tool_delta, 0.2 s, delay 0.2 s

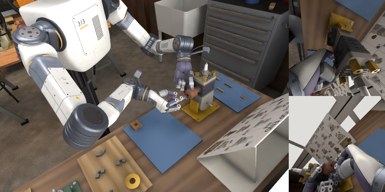R 99 523 554, 95 13 27, 24 21 -95, 0, tips 21 44 80, 18 48 125, 6 44 75, -10 40 66, -22 39 59. L 139 522 585, 1 12 -99, 7 -99 -12, 35, tips 15 -22 124, 23 -71 125, 7 -72 125, -10 -43 56, -22 -42 51. Base. Camera 668, -7 67 74, 99 10 0

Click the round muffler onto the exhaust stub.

R500501500t500501501i500500500m500500500r500500500l500500500 L498500501500499500502t500502500i500498500m500498500r500500500l500500500 B500500500
